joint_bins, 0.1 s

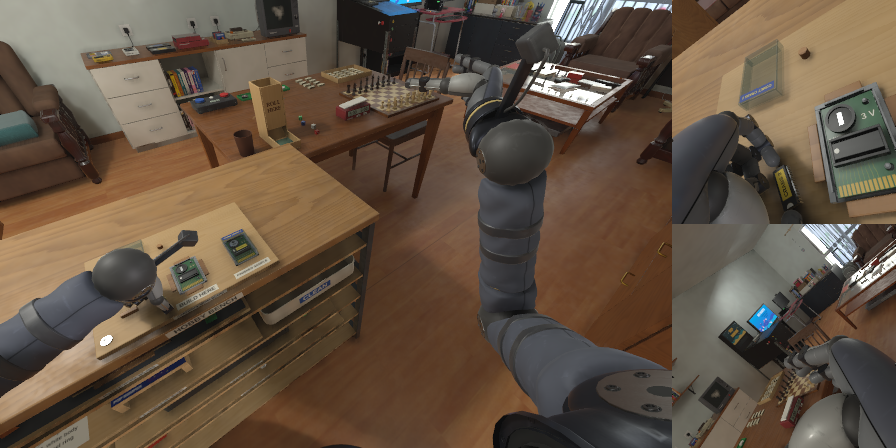R joints 33 26 6 135 1 -79 103, 553 -337 389, 95 32 -1, 32 -94 10, 96, tips 15 -12 123, 21 106 124, 4 106 125, -13 107 122, -28 104 102. L joints 52 45 -63 114 28 -101 91, 529 238 10, 0 0 -100, -80 -60 0, 25, tips 17 -19 107, 16 -75 108, 6 -43 74, -10 -40 66, -22 -39 60. Torso joints 644. Base. Camera 128 -25 529, 68 -22 -70, -30 -95 0

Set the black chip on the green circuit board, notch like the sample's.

128 128 128 128 128 128 128 255 128 128 128 128 128 128 128 128 128 128 128 128 128 128 128 128 128 128 128 128 128 128 48 128 128 128 128 128 128 128 128 128 128 128 128 128 128 128 128 128 128 128
